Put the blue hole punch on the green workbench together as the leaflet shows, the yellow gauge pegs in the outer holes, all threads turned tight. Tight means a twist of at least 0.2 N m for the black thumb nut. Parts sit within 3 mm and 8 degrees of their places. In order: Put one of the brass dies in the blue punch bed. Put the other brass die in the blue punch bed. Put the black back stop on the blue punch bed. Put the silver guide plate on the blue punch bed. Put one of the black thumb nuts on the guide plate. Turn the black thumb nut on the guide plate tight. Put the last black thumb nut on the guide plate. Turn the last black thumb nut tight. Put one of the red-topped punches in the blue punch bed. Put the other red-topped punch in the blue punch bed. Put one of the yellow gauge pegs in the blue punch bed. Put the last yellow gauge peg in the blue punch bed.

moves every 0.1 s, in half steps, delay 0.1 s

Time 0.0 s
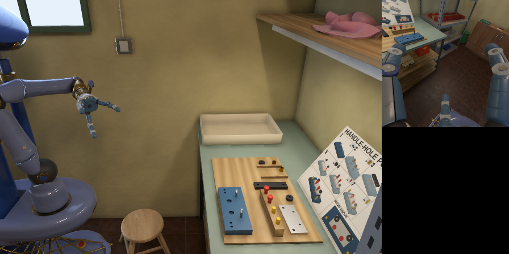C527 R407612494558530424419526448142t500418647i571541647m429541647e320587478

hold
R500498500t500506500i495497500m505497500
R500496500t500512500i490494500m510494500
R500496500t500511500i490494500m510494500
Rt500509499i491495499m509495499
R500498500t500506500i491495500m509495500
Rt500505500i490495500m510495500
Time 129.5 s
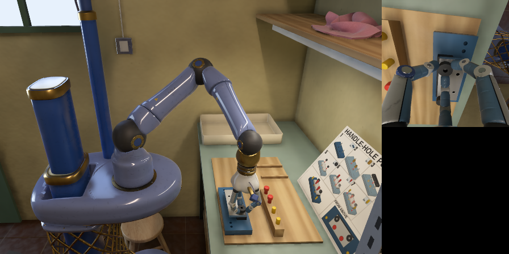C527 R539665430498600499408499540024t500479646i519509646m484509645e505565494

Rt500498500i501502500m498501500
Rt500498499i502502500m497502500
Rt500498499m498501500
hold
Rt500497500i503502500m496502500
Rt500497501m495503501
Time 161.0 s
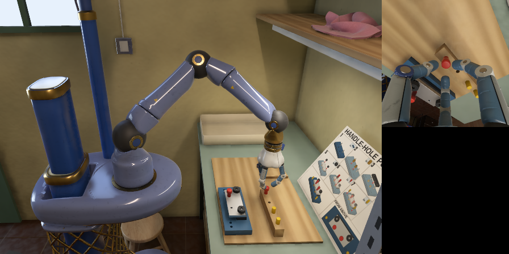C527 R566660456499600499536500407029t500477646i520511646m481511646e503557487

R503512501
R504522500501502497500
R503524501
R500520500
R500512500
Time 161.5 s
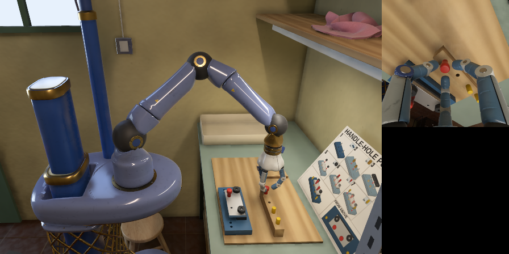C527 R567664456500600500535500406029t500477646i520511646m481511646e505559487

hold
hold
R500500500t500501500i498499500m501499500
Rt500504500i496498500m503498500
hold
Rt500504500i496498500m504498500
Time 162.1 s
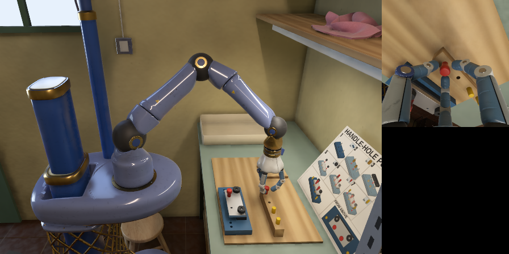C527 R567665456500600500535500406026t500479646i518510646m482510646e505559487

Rt500504500i496498500m504498500
Ri496498500
Rt500504500i496498500m504498500
Rt500502499i497498498m503498498
Rt500508496i489494494m511494494
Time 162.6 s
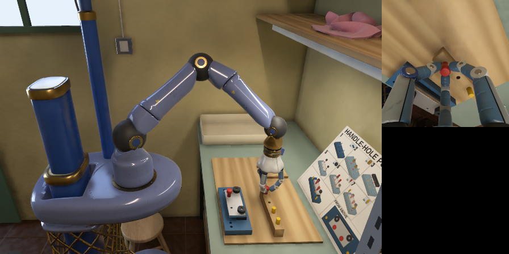C527 R567665456500600500535500406017t500484646i514508647m485508647e505559487

Rt500513493i482490489m518490489
Rt500515492i481489488m519489488
hold
hold
R500482500
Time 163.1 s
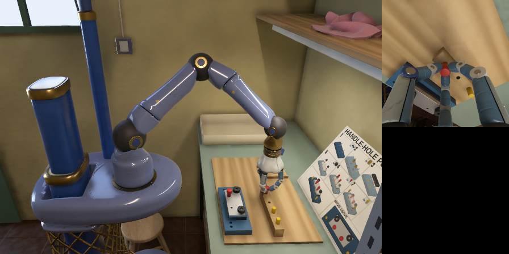C527 R567665456500600500535500406014t500485645i512507646m487508646e505559487

R499464498
R494456496500498500500
R484454490500494500500
R457460474500486500500
R428470457498478501500e456450481
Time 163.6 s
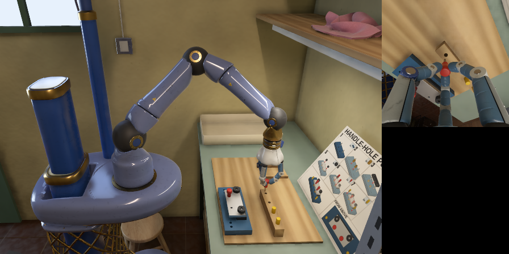C527 R564656454501600500539500408014t500485645i512507646m487508646e501554486

R412480447498474501500e452448474
R406488443499472503500e451448463
R405496441499472503500e453454458
R410504446498474501500e460462459
R429514458498478501500
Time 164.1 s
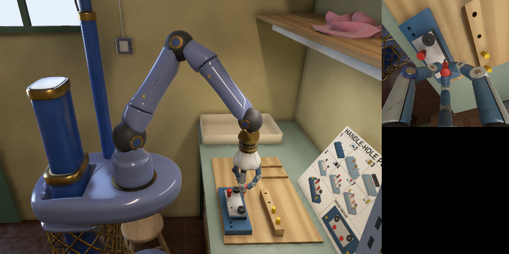C527 R542652442501600500558499419014t500485645i512507646m487508646e488540477

R452520470499486503500
R477514484499492503500
R493504495
hold
hold
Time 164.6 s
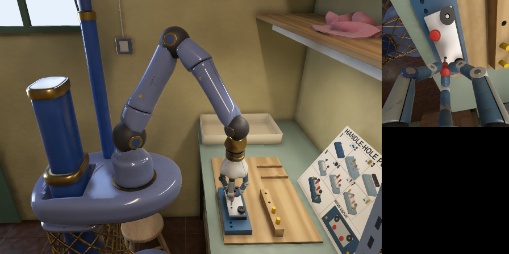C527 R531655435500600499568499426014t500485645i512507646m487508646e485536472

R501506502500502500500
R501510502
R503510501
R502510499
R500516500
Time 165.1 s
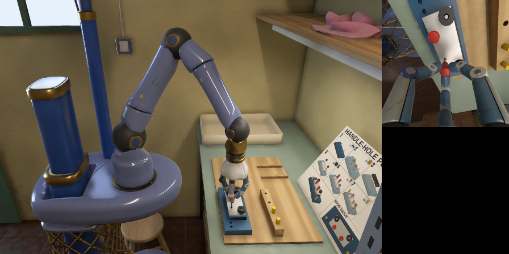C527 R531657435500600499567499426014t500485645i512507646m487508646e486537472

R498522501
R500524500
R499522498
hold
R500504500
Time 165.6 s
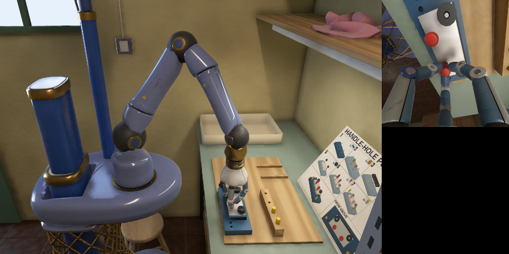C527 R531662435500600499567499426014t500485645i512507646m487508646e490539472

hold
hold
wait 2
Rt500507497i490495495m509494495
Rt500501500i499500500m501500500
Rt500499500i501500500m499500500
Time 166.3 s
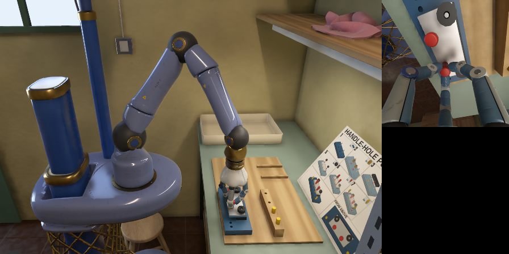C527 R531663435500600499567499426014t500485646i513507646m487508646e491540471

Rt500499500i501501500m499501500
Rt500498499i502501499m499501499
Rt500497499m498501499
Rt500494500i506503500m495503500
Rt500495501
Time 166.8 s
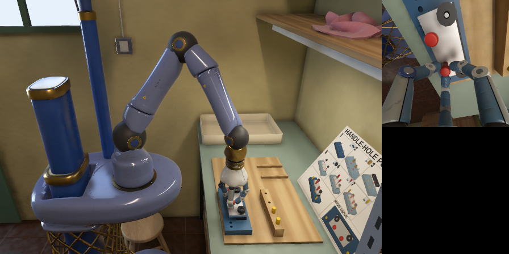C527 R531663435500600499567499426020t500482645i515509646m484509646e491540471

hold
hold
Ri501501500
Rt500499500
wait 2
R502478499499500494500t500501500i498499500m501499500
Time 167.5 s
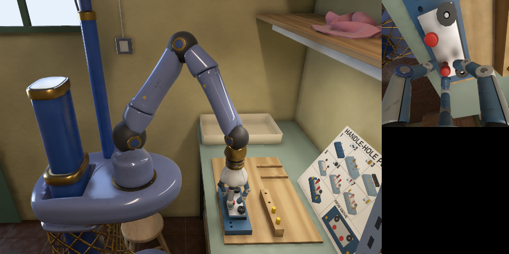C527 R531663435500600499567499426031t500476646i521512646m480512646e491540471

R509456496498500486500t500506498i493496497m507496497
R532454484491498467500t500504500i496498500m503498500
R562464473487496453500t500503499i496498499m503498499
R588478458488496461500t500507497i491495496m509495496
R608494448493494481500t500499500i500500501m500500501
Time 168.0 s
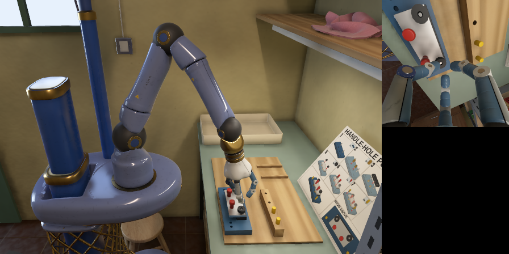C527 R541654431526596493565477428021t500481645i515509645m484509645e481533466

R615514449502494514500t500504499i495497498m505497498e613570510
R605530454510494540500t500496503i505503503m495503503e641608517
R571540468509496542500t500500501i498499500m502499500
R537540480507498534500t500497502i505503503m495503503
R514524491504498518500
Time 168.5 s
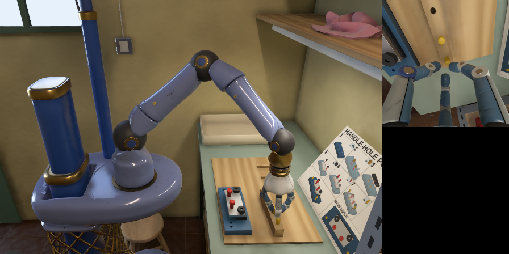C527 R565659420508600497571493430017t500482646i514508645m486508645e508553466

Ri504502501
Rm499501500
hold
hold
R503512501500502500500
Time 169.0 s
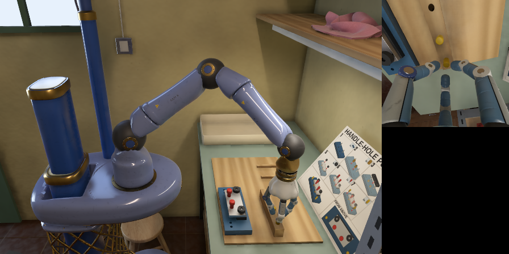C527 R567662419500600499572500431023t500481647i517510647m483510647e513559464

R504524500
R504528500
R502524499
R500514500
hold
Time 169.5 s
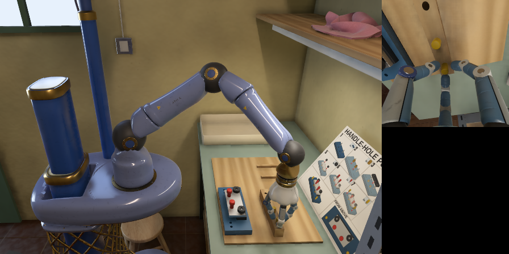C527 R567667419499600499572500430023t500481647i517510647m483510646e515562463

hold
Rt500503500i498499500m502499500
Rt500505500i496497500m504498500
Rt500505500
Rt500505500i496497500m504497500
Rt500505500i495498500m504497500
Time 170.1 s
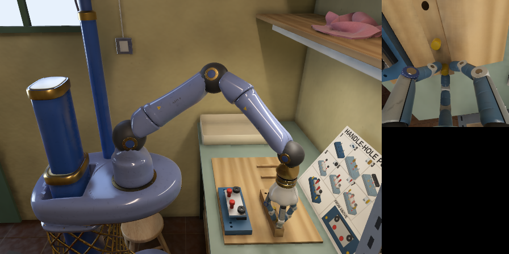C527 R567668419500600499572500430016t500485647i514508647m486508647e515562463

Rt500505500i495498500m504497500
Rt500503498i496498498m504498498
Rt500509495i489494493m511494493
Rt500515491i482489487m518490487
Rt500516490i480488486m520488486
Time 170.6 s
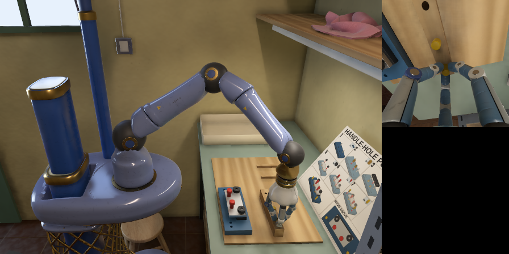C527 R567668419500600499572500430010t500488647i511507647m489507647e515562463

Rt500516491i481489487m519489487
hold
Rt500515492
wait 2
R496482500
R487466500
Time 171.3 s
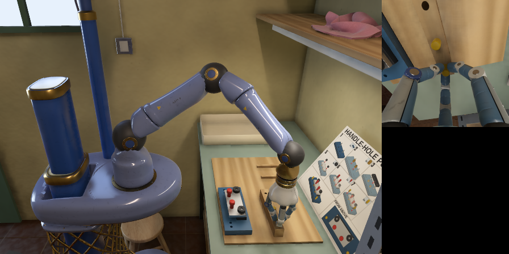C527 R567668419499600499572500430008t500489646i511506646m489506646e515562463

R455468499500498500500
R423480501500496500500
R402490500500494500500e452448507
R394500500
R394512502499496503500
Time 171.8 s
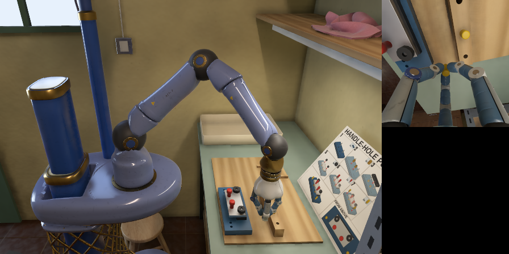C527 R555662419500600499573499431008t500489646i511506646m489506646e506550464

R401518501499494503500
R422524499
R447528501
R476518500
R493506499500498500500
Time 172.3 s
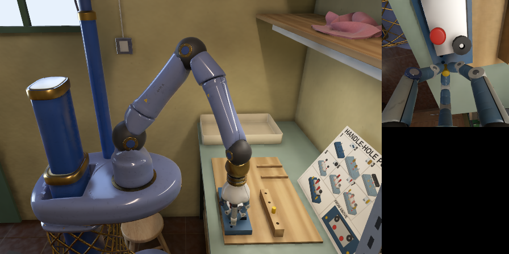C527 R530666419500600499575499434008t500489646i511506646m489506646e497542461

hold
hold
hold
R501504502498500501500
R503508501
